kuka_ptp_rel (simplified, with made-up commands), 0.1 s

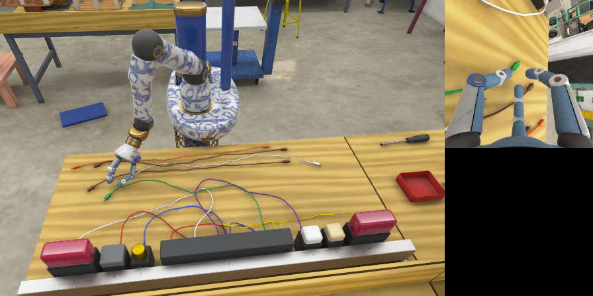R joints 35 42 -13 138 -14 -57 70, 422 -340 50, 66 -50 -56, -29 -86 42, 28, tips 0 -22 146, 19 11 146, -19 11 147. Torso joints 525. Base. Camera 1170 -39 962, -69 10 -72, 12 99 2

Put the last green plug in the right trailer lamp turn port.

PTP_REL {A1 -0.08, A2 1.36, A3 0.34, A4 -2.09, A5 0.45, A6 0.74, A7 0.17}
